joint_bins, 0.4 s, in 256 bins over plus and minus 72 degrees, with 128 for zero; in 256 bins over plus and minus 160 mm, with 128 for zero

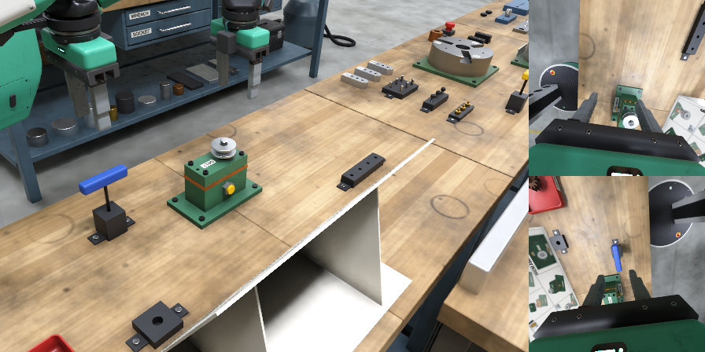R joints 108 25 -80 104 -70 100 6, 494 -36 237, 1 3 -100, -97 23 0, 45. L joints 125 48 -114 102 113 -88 -55, 568 271 190, 1 -1 -100, 97 -24 1, 70. Torso joints 533. Camera 985 -468 580, -34 74 -58, 88 46 7

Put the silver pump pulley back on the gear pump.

128 128 128 128 128 128 128 105 132 139 127 131 126 123 121 163 128
